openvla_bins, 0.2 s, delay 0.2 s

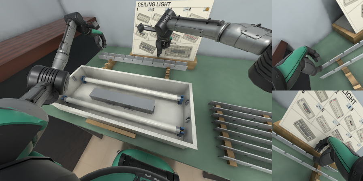R 141 -231 560, 8 56 82, 29 -80 52, 20, tips 15 30 124, 24 64 125, 6 64 125, -10 41 66, -22 40 59. L -240 -312 650, 7 57 82, -31 79 -53, 19, tips 15 -30 125, 24 -64 126, 6 -64 125, -10 -40 66, -21 -39 59. Base. Head 18 42. Camera 421, -6 -62 -78

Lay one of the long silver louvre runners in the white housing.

130 133 134 128 128 128 52 128 128 128 128 128 128 128 128 128 128 128 128 128 128 128 128 132 135 128 127 127 52 128 128 128 128 128 128 128 128 128 128 128 128 128 128 128 128 128 128 128 128
